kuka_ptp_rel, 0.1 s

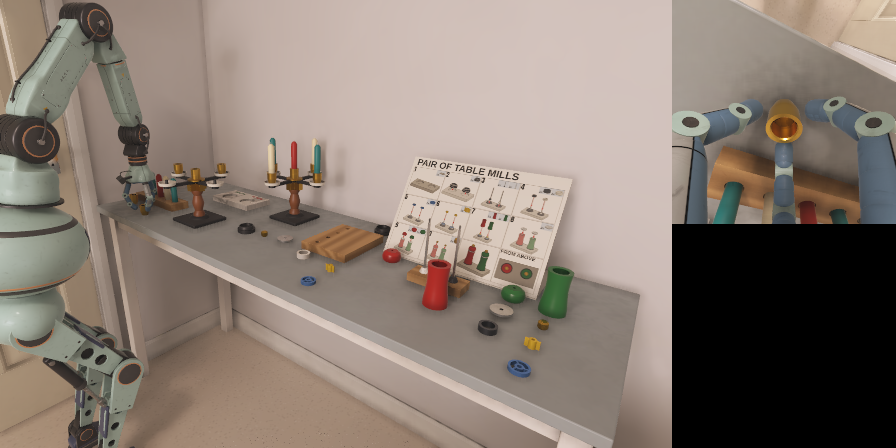R joints -17 23 134 -10 14 -58, 306 104 34, 0 0 -100, 9 100 0, 42, tips 0 -29 146, 25 15 146, -25 14 146. Torso joints 266. Base. Camera -345 -1303 475, 73 59 -33, 63 -77 3

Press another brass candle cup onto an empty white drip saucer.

GRIP(43.9)
